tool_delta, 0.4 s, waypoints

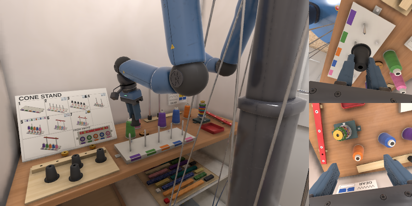R 253 167 1126, 0 100 0, -85 0 -52, 94. L -88 241 701, 15 98 15, -73 0 68, 28. Base. Camera 424, 0 25 97, 100 0 0

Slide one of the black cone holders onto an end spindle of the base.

R500500500 L359466500492497466473 B500500500
